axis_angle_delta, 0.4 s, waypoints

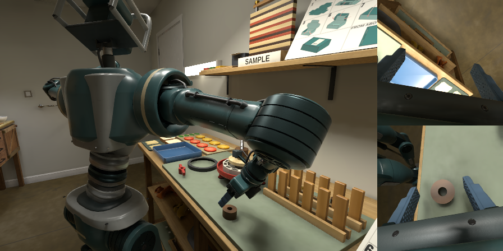R 219 -323 86, 13 56 -82, 97 -23 0, 74. L 302 359 354, 0 0 -100, 0 100 0, 110. Base. Camera -351 -561 461, 80 56 -20, 57 -82 -2

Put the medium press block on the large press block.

right position: 0.0 0.0 -4.5; rotation: -0.36 0.84 0.40 0.1
left position: 0.0 0.0 0.0
base: 0.0 0.0 0.0
